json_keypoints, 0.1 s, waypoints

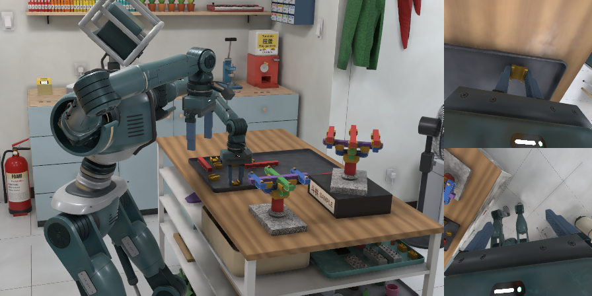R 378 -175 1143, 0 0 -100, 0 -100 0, 110. L 308 373 827, 0 -1 -100, -84 -54 1, 30. Base. Camera 885 -1493 1551, -31 91 -29, 95 33 2
{"right": {"points": [378.1, -174.9, 1262.6, 378.0, -109.9, 1142.6, 378.1, -239.9, 1142.6]}, "left": {"points": [308.6, 373.9, 946.8, 287.3, 359.8, 826.9, 329.3, 386.4, 826.7]}, "base": [0.0, 0.0, 0.000]}

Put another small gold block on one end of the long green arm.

{"right": {"points": [378.1, -175.2, 1263.3, 378.1, -110.2, 1143.3, 378.1, -240.2, 1143.3]}, "left": {"points": [318.7, 361.7, 985.9, 300.2, 350.7, 865.7, 338.0, 374.7, 866.1]}, "base": [0.3, 0.0, 0.000]}
